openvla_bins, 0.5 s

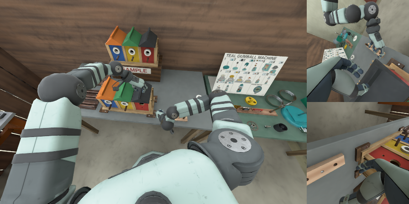R 82 75 747, 50 -32 81, -85 -1 53, 72, tips 13 -3 104, 20 82 106, 6 81 105, -8 33 55. L -83 -73 644, 2 38 93, -99 -10 6, 24, tips 13 -21 104, 20 -58 105, 5 -58 105, -9 -34 55. Base. Camera 1518, 0 -53 -85

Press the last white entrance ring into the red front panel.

168 115 133 113 119 163 226 128 128 128 128 128 128 128 128 128 128 128 128 128 128 128 128 128 128 77 128 128 128 128 128 128 128 128 128 128 128 128 128 128 128
